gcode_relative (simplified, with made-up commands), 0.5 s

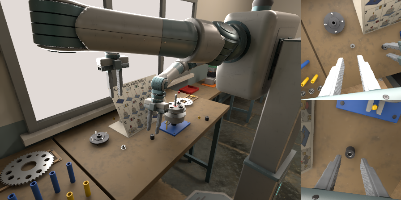R 369 246 60, -5 20 -98, -97 -25 0, 45. L 428 420 298, 0 0 -100, -1 -100 0, 32. Base. Camera -228 752 579, 71 -58 -40, -63 -78 1

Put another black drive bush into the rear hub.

T1 G91 G1 X4.3 Y-3.2 Z-21.2
